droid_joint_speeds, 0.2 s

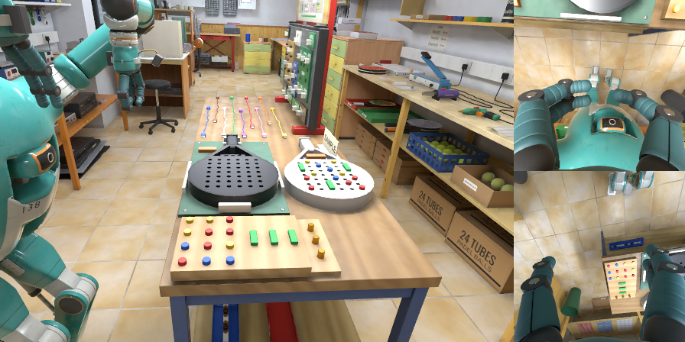R joints 22 139 41 98 -36 105 133, 353 -262 309, 0 0 -100, 0 100 0, 126, tips 0 -75 146, 12 74 147, -12 74 147. L joints 152 65 -85 113 -50 93 -2, 366 91 219, -1 0 -100, 12 -99 0, 28, tips 0 27 130, 12 -18 131, -12 -18 131. Torso joints 382. Base. Camera 698 -686 445, -2 90 -44, 100 4 4

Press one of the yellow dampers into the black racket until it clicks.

[-0.03, -0.01, -0.01, -0.02, -0.02, 0.00, -0.04, 0.00, 0.000, 0.000, 0.000, 0.000, 0.000, 0.000, 0.000, 0.000, 0.000, -0.01, -0.04, -0.01, -0.05, -0.01, 0.00, -0.01, 0.84, 0.000, -0.026, -0.002, 0.000, 0.000, 0.000, 0.000, 0.000, 0.000, 0.000, 0.018, -0.018, 0.00]
